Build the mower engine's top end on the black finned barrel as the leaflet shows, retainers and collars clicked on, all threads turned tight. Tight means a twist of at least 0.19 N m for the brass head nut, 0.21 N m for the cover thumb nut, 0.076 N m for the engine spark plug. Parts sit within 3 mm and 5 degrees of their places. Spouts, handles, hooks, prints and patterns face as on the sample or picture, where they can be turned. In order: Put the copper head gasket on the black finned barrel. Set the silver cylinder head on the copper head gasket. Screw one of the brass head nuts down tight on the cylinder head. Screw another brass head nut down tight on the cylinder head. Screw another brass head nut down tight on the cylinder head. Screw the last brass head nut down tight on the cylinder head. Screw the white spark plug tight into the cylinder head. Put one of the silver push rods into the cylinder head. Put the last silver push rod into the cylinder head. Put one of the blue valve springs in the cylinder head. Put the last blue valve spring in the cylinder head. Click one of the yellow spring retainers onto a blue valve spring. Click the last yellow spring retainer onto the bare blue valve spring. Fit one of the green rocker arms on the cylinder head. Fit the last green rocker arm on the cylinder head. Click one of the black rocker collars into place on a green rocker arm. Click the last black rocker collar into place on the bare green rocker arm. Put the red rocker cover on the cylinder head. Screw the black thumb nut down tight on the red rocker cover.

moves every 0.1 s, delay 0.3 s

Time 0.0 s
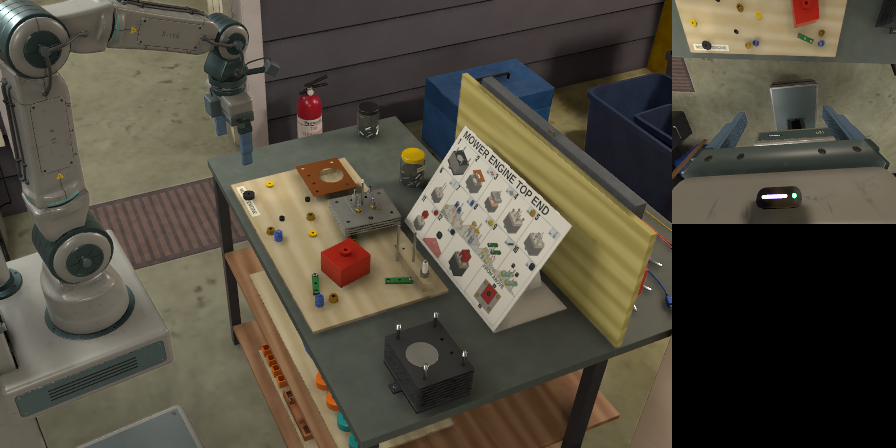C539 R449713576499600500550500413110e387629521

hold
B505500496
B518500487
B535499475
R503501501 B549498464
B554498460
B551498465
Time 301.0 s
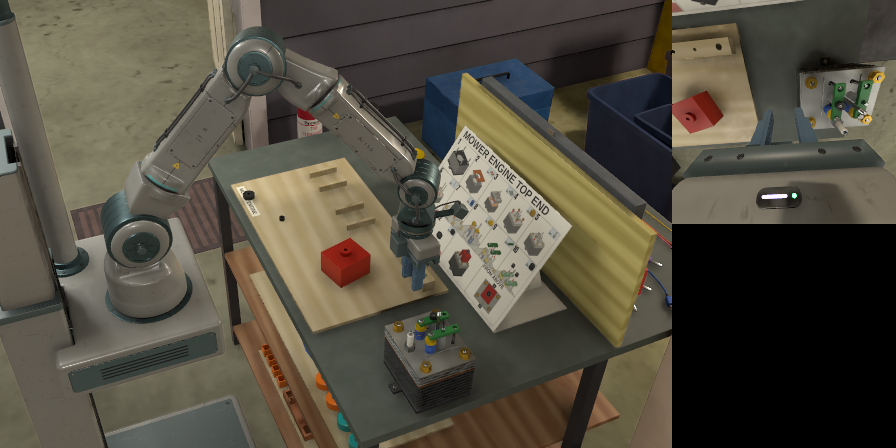C539 R534763537500600501539501408030e468650545

R462507553
R462508552
R462508552
R463509552
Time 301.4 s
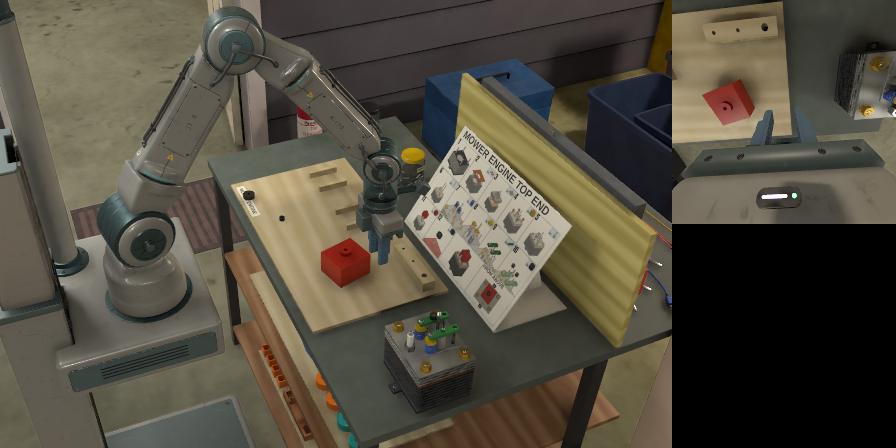C539 R517766561500600500539501408030e456645556

R463510552
R462511552
R462512552
R463513552
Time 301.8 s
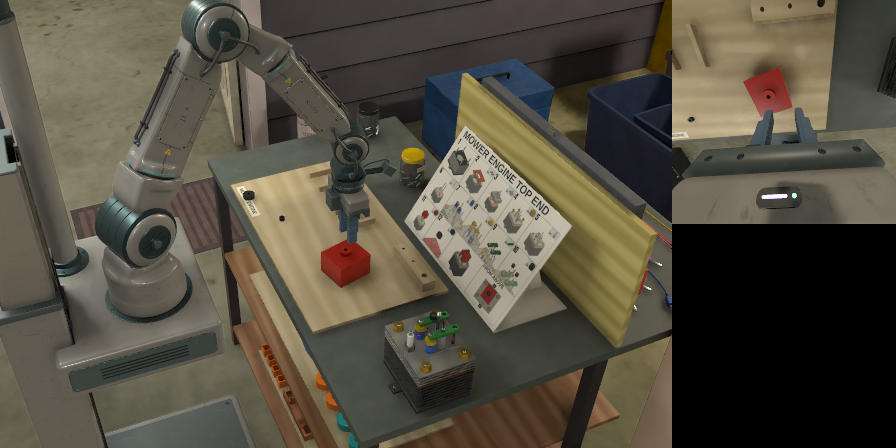C539 R504769579500600500539500408030e449644562

R463514551
R464515551
R463517551e481514532
R464519551e481517533
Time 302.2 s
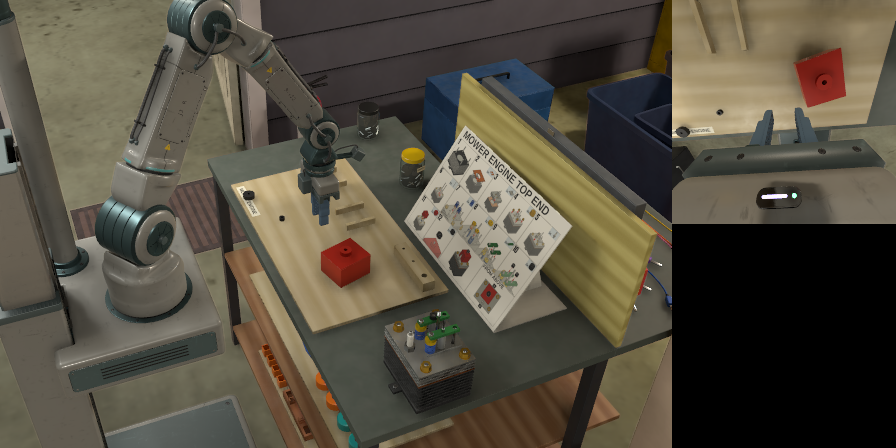C539 R489774600499600500539500408030e443646572

R465522549e482520532
R471525541
R478525531
R488519517
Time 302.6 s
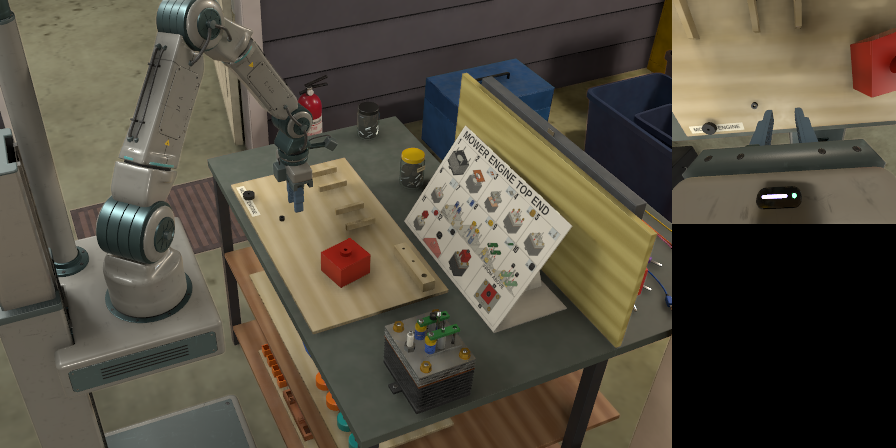C539 R474781620499600500539500408030e435651584

R495512507
R499506501
hold
hold
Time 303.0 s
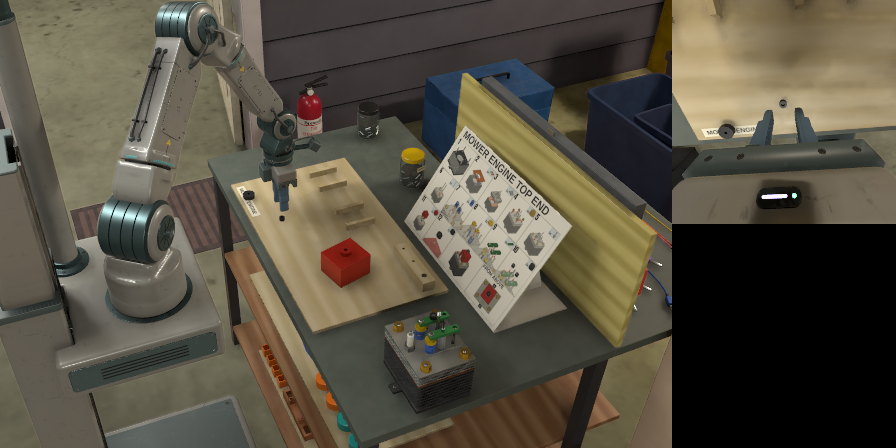C539 R466790631499600499539500408030e431659594

hold
hold
hold
R500507500
R500515500
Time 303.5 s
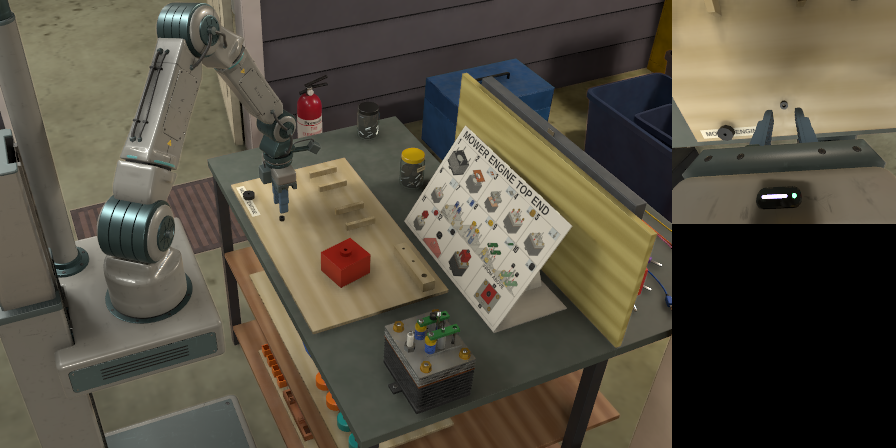C539 R466791631499600500539500408030e432660595

R500520500
R501518500
R500513500
R501509500
R500505500
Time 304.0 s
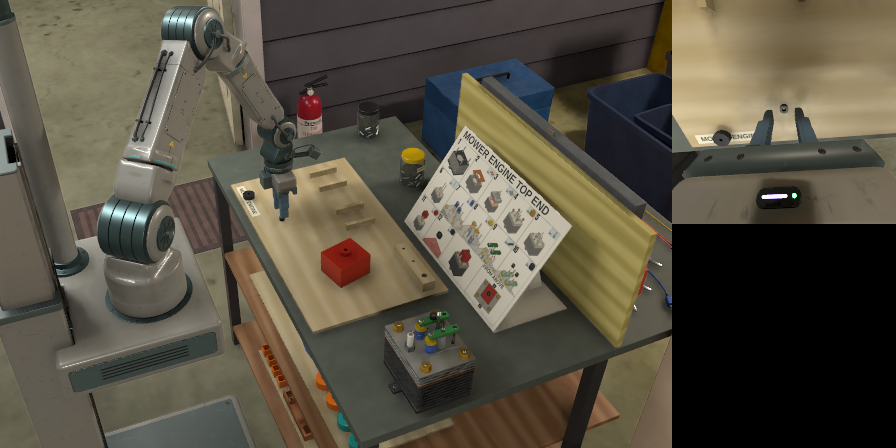C539 R466796631499600500539500408030e434663597

hold
hold
hold
R500499500500500500470
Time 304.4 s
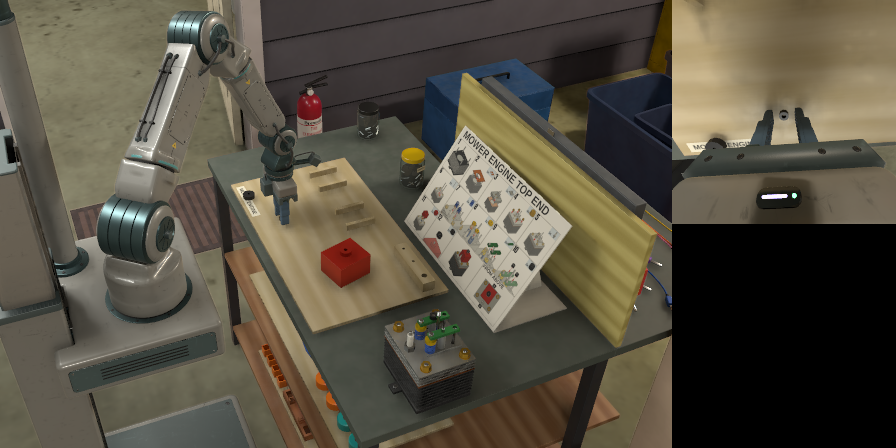C539 R466800631499600500539500408030e435666599

hold
hold
hold
hold
hold
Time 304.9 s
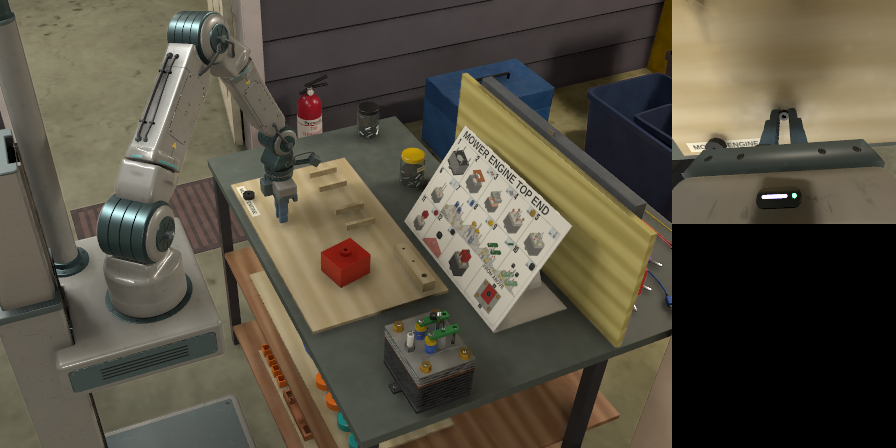C539 R466800631499600500539500408013e435665599

R500496500
R501491499
R504479494
R508469487500501500500
R515460476500505500500
R521458467500509500500
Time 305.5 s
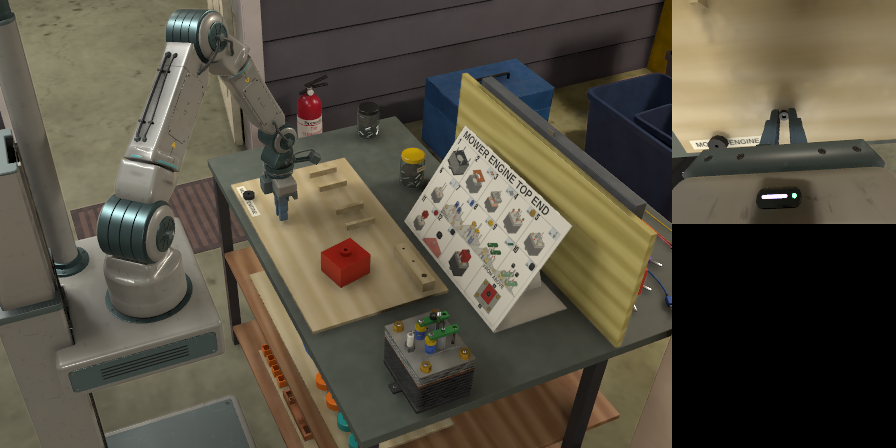C539 R466796630499600500539500408012e434663597

R526458460499512500500
R528461458499513500500
R529464456500514500500
R530466455500515500500
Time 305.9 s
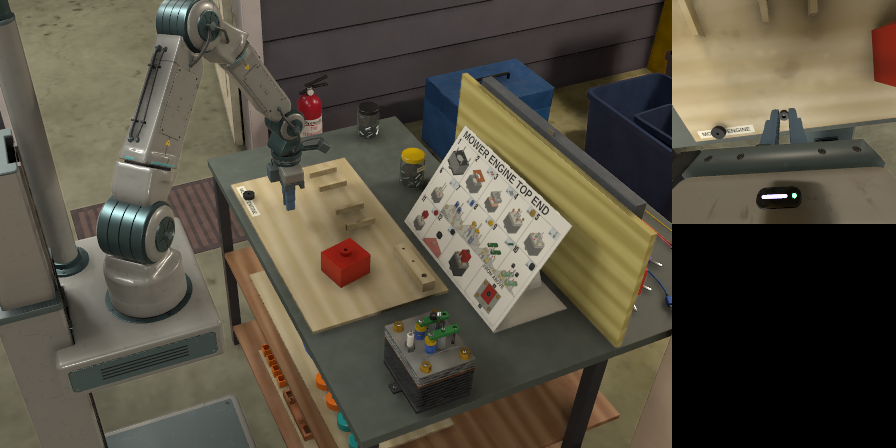C539 R473782621499600500532501405012e434654588

R530468454500516500500
R530470454499516500500
R530472453499516500500e501489478
R531472452500517500500e502491480
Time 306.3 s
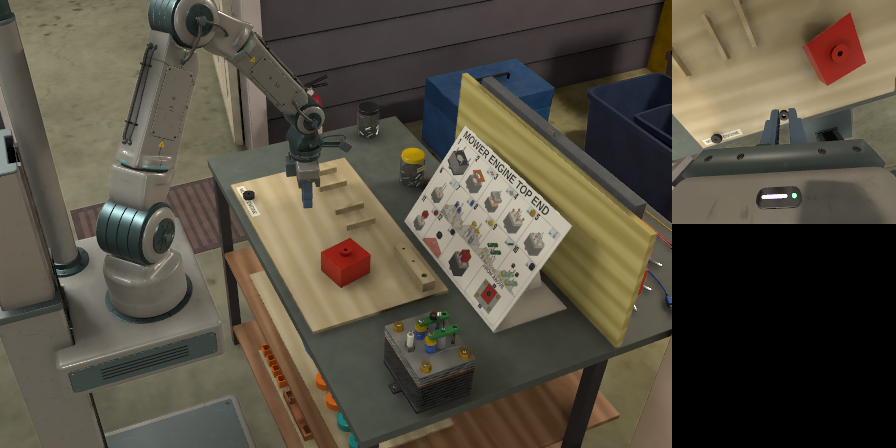C539 R484767603499600501512501401012e434644574

R532474452500517500500
R532475452500517500500
R532477451499517500500
R532478451500518500500
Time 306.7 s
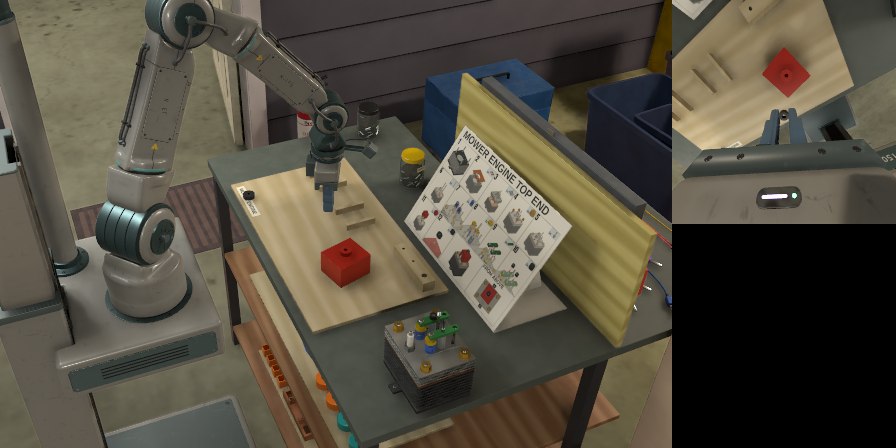C539 R497756584499600501489501401012e435639564

R533480450500518500500
R534482449500517500500
R534484449499517500500
R534486449499516500500
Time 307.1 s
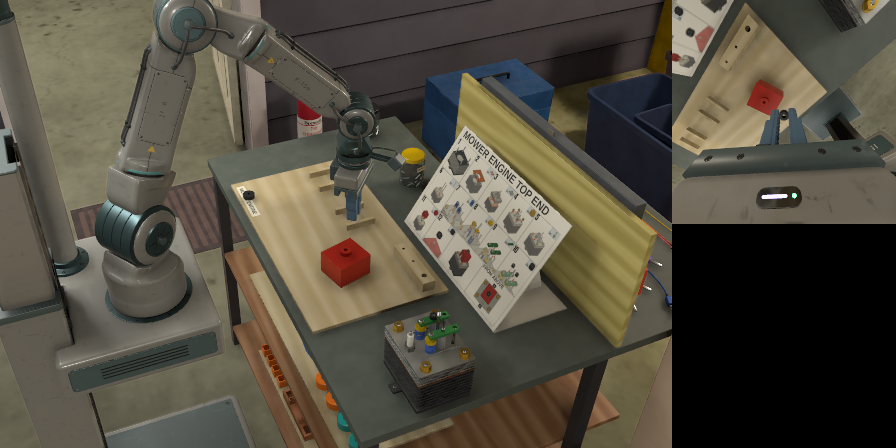C539 R510747565499600501465501406012e438638557

R534489448500516500500
R534492447500515500500e531514496
R535497447500515500500e535518496
R535502448500514499500
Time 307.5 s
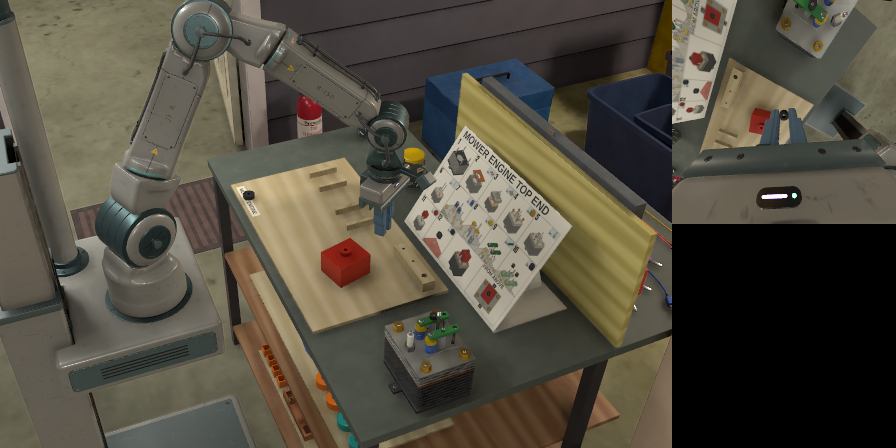C539 R525740542499600501442500418012e449641554

R534510449500514499500
R532519451500512499500
R528533459499508500500
R522543467499504500500
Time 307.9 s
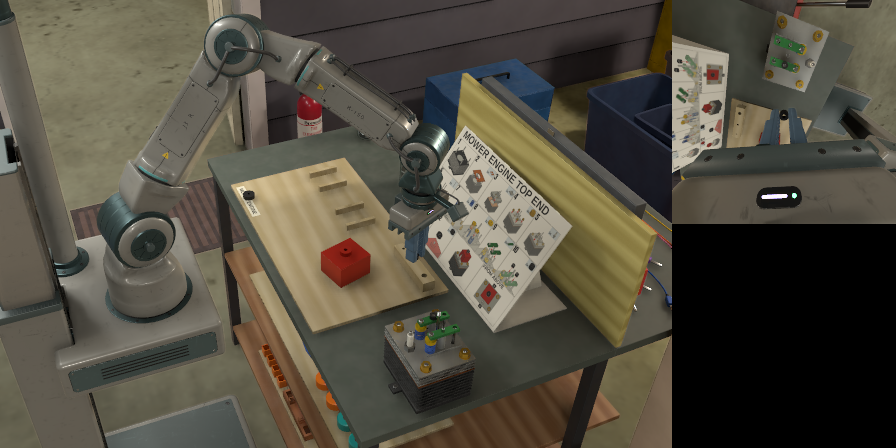C539 R538740524499600501429501430012e460646552

R514543479
R507535490500501499500
R502523497
R500513499
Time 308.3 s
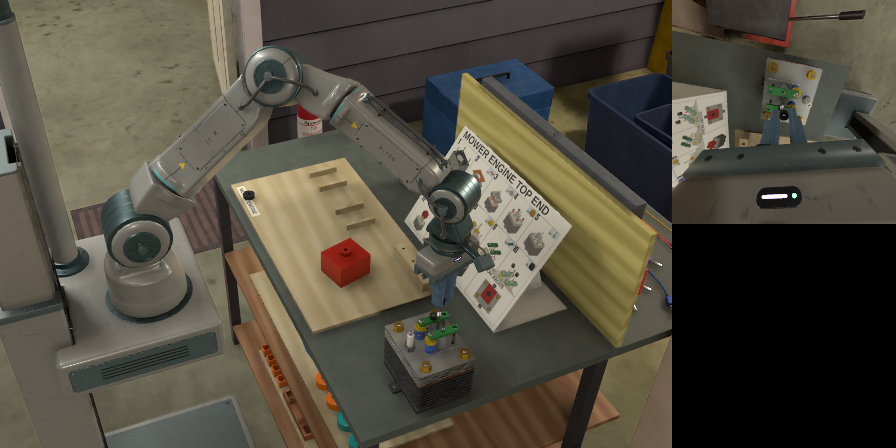C539 R548753508499600501422500438012e476658546

R500505500
hold
hold
hold
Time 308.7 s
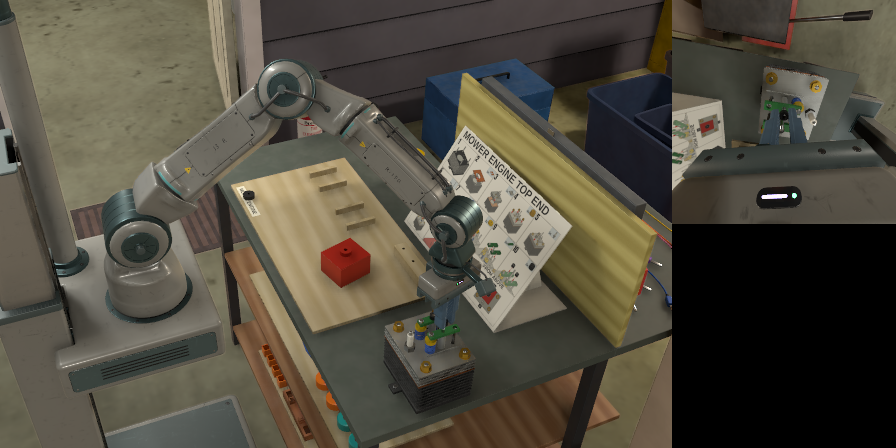C539 R549762506500600501421500438012e482663544

hold
R499503500
R499506500
R500509500
R500509500
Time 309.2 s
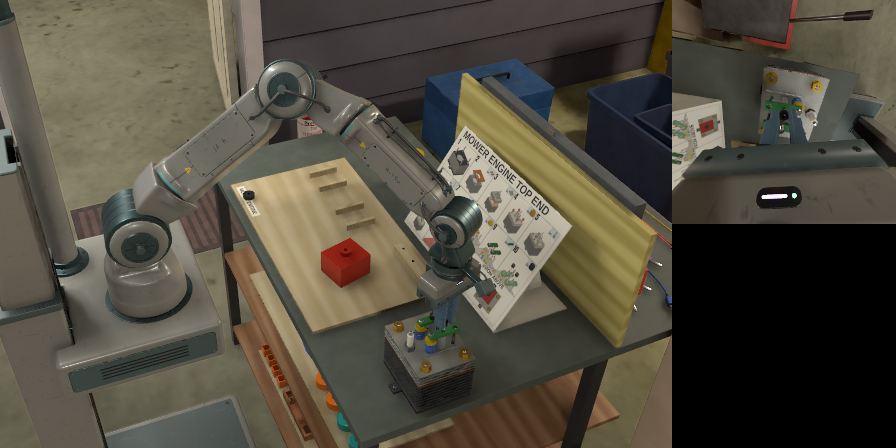C539 R549762506500600501421500438012e482663544

hold
R500502499
hold
R500500500
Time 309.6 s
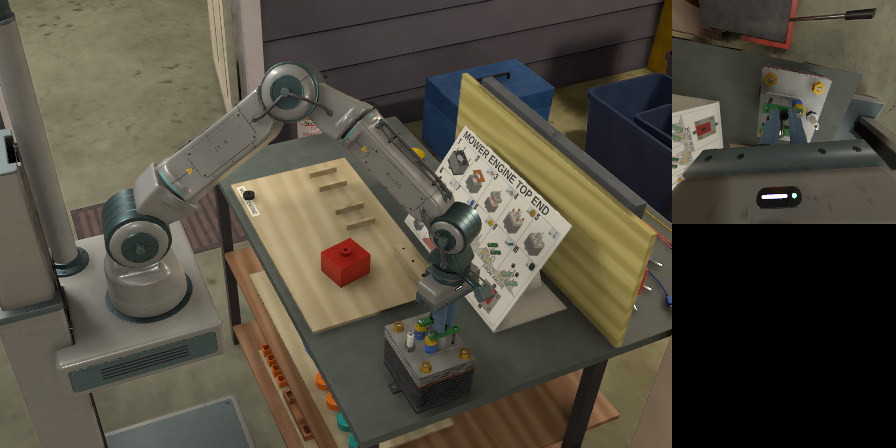C539 R549766506500600501421500438012e483664544

hold
hold
R500503500
R500506500e503504502
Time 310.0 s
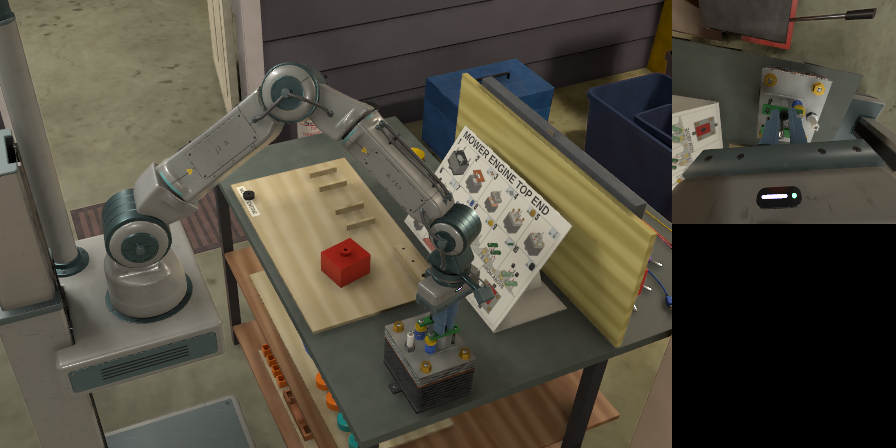C539 R549766506500600501421500438012e483664544

R500508500e504505502
R500508500e504505502
R500509500
hold
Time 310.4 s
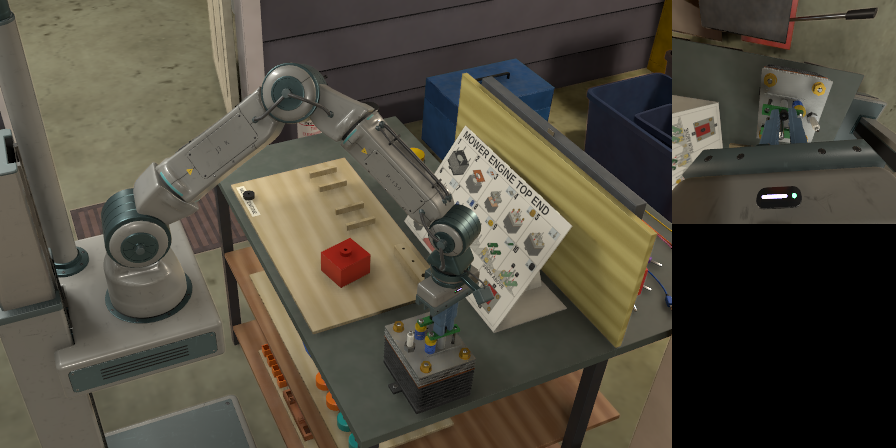C539 R549766506500600501421501438012e483665544

hold
R500505500
R500501500
R500500500
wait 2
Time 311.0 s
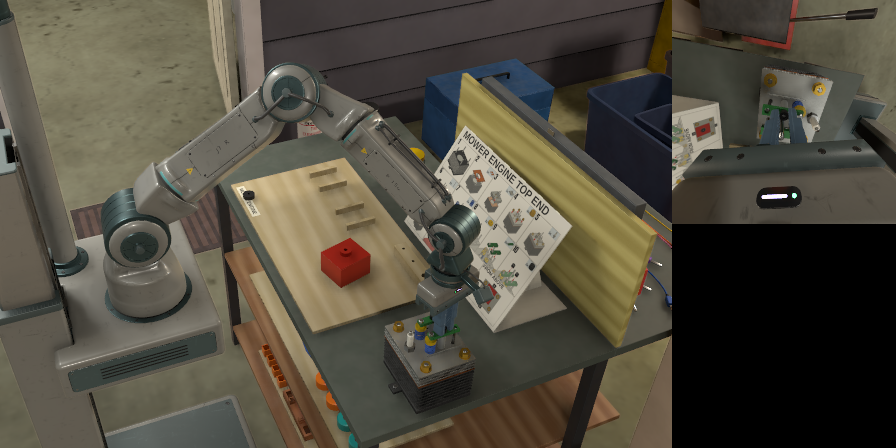C539 R549766506500600501421501438012e483665545

R500500500500500500510
R500500500500500500507
hold
hold
hold
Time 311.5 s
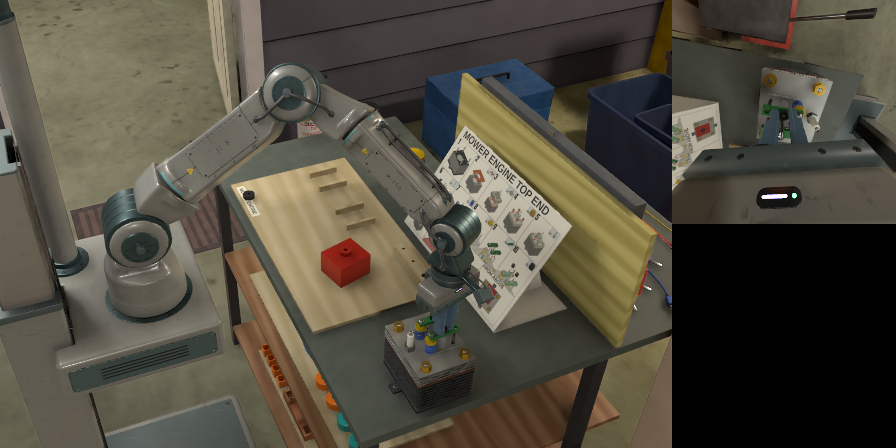C539 R549766506500600501421500438021e483665545

hold
R500497500
R500495500
R500493500
R500493500
hold
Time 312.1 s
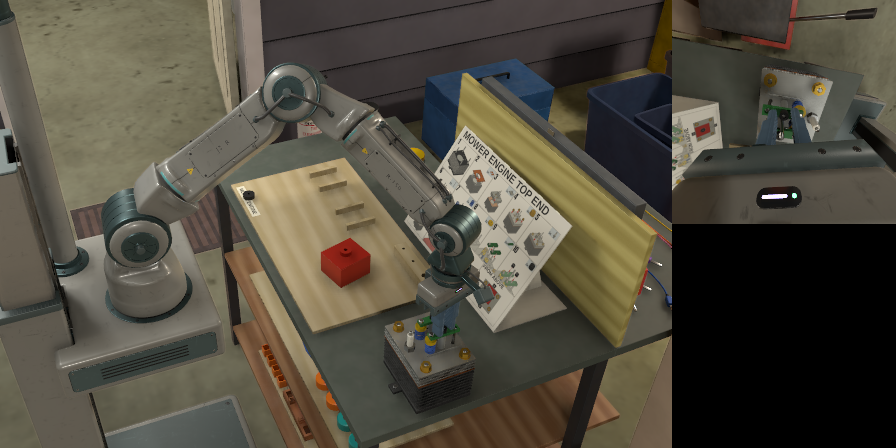C539 R549766506500600501421500438019e483665545

hold
hold
R500500500500500500489
hold
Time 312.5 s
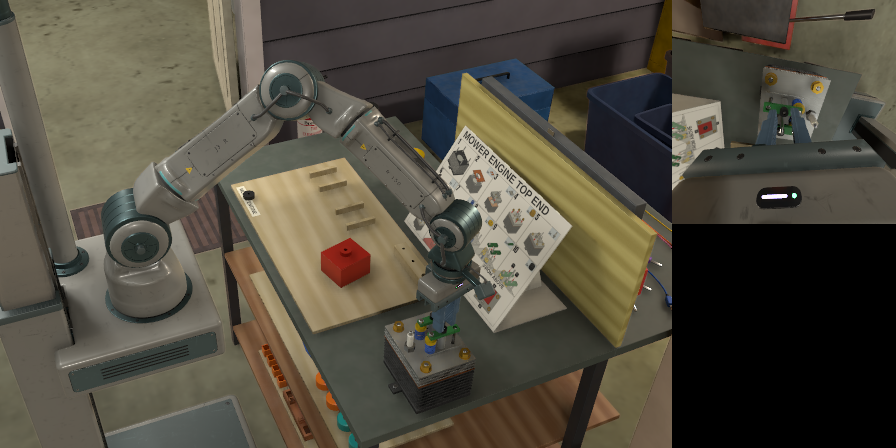C539 R549763506500600501421500438019e482664545

hold
hold
hold
hold
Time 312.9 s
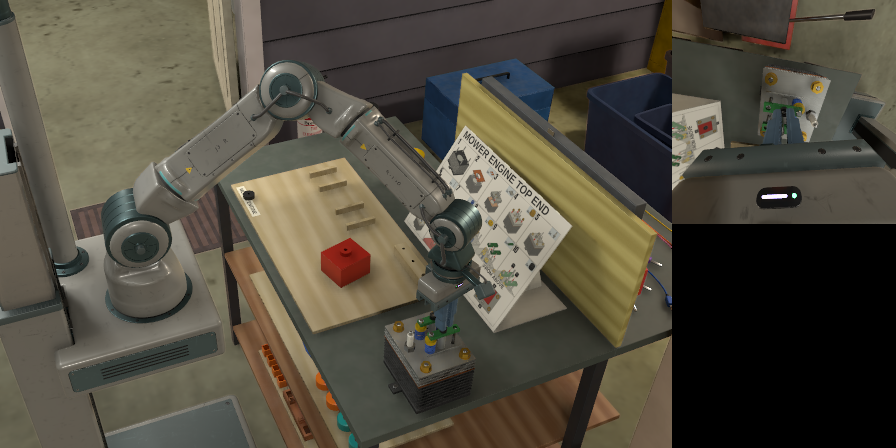C539 R549763506500600501421500438007e482664545

R500504500
R500509500
R499512500
R500512500
R500517500
R500521500
hold
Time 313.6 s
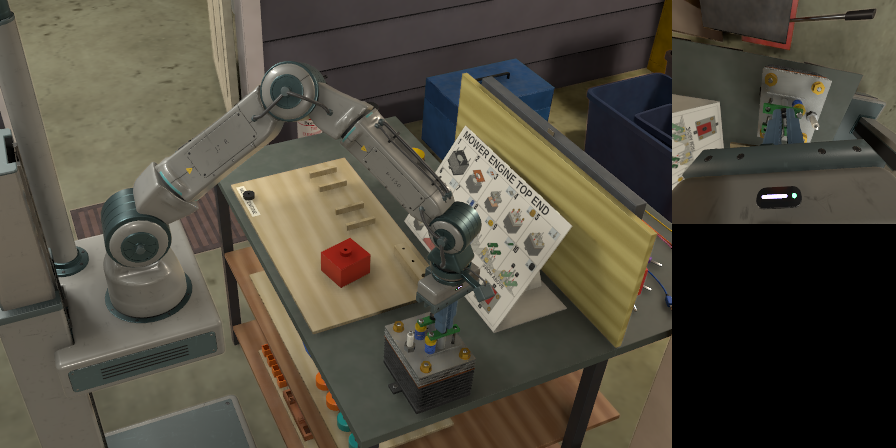C539 R549765506500600501421501438007e483664545

hold
R500515500
R500509500
R500503500
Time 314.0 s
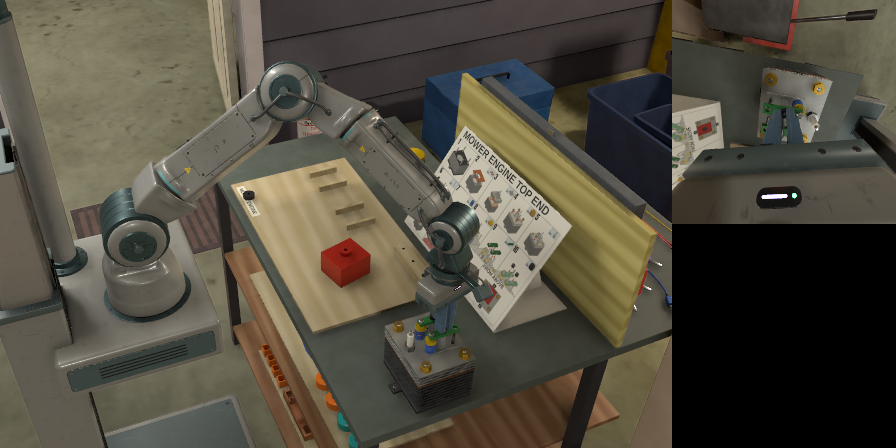C539 R549765506501600501421501438007e483664544

R500498500
R500497499
hold
R500498500
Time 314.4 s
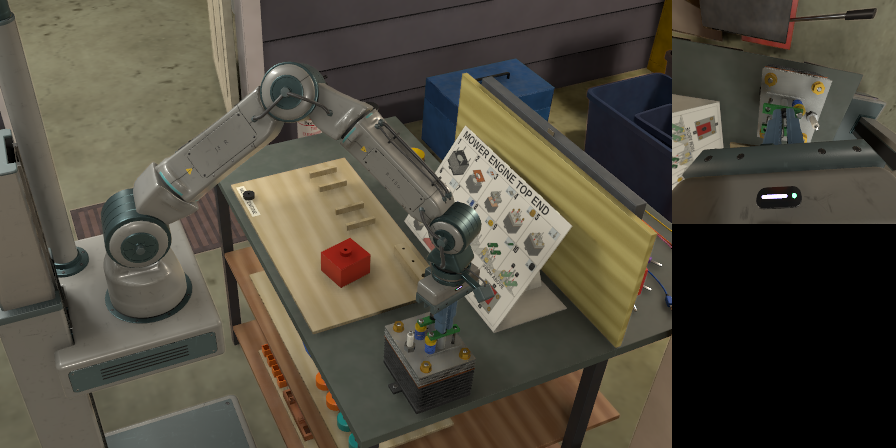C539 R549765506500600501421500438007e483664544

hold
hold
hold
R500501500500500500513
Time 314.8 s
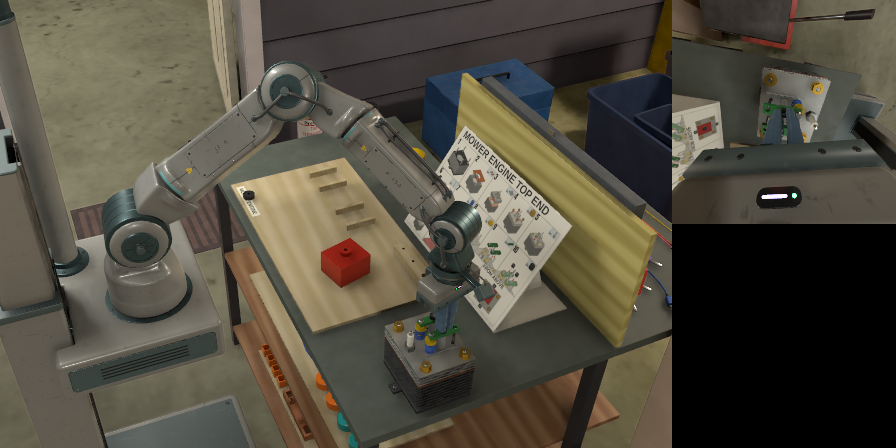C539 R549764506500600501421500438007e483664544

hold
hold
hold
hold
hold
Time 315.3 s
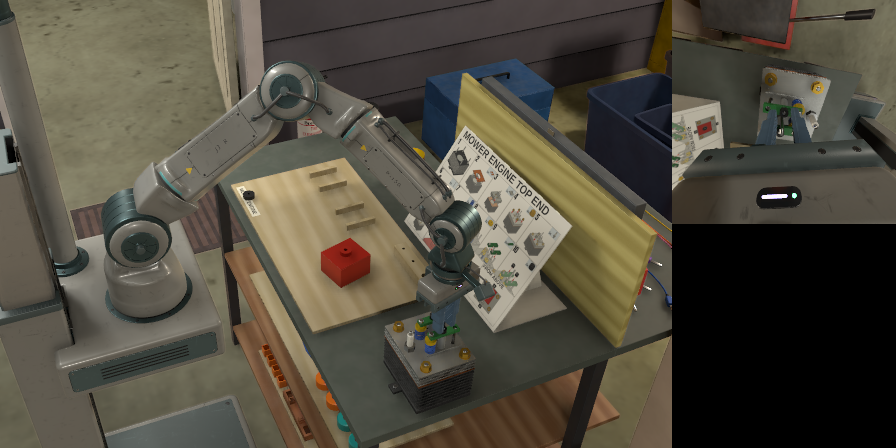C539 R549764506500600501421500438020e482664544

R500501500
R500503500
R500505500
R500505500
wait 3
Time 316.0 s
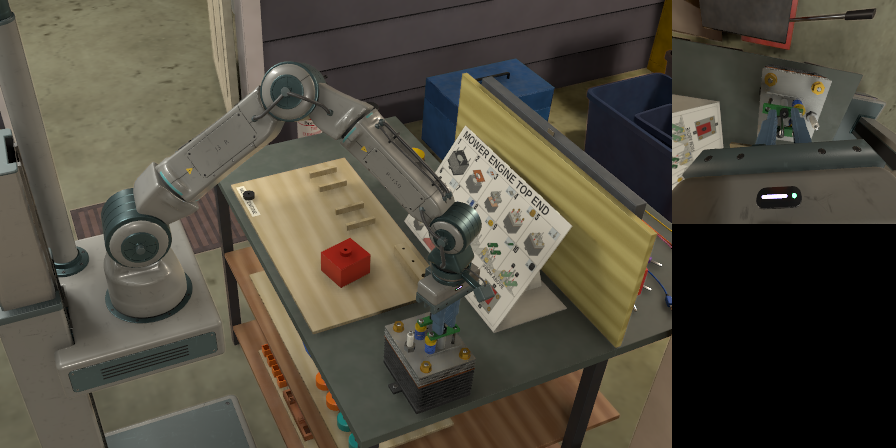C539 R549765506500600501421500438020e483664544

R500500500500500500480
hold
hold
hold
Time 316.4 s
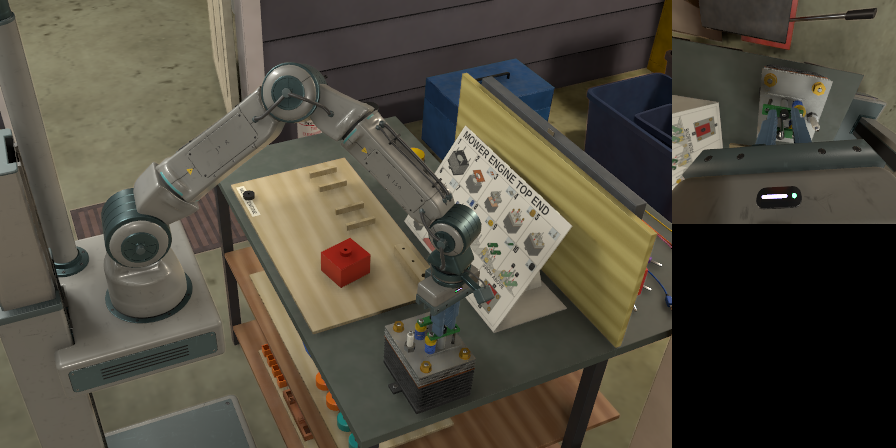C539 R549766506500600501421500438018e483665544

hold
hold
R500499500
R500498500
hold
hold
R500497500500500500510
R500497500500500500508
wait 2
